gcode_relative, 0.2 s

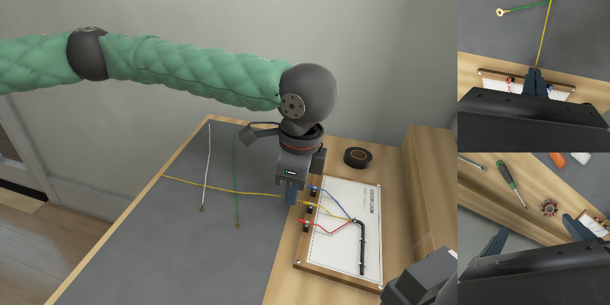R 724 -499 259, 0 0 -100, 0 100 0, 110. L 893 -147 36, 1 0 -100, 71 70 1, 1. Camera 638 -458 438, 31 73 -61, 91 -40 -3

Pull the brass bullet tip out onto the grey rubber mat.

T1 G91 G1 X-0.2 Y-1.5 Z-0.3
T2 G91 G1 X-1.2 Y0.0 Z-0.1 A0.0 B0.0 C0.0 S0.0
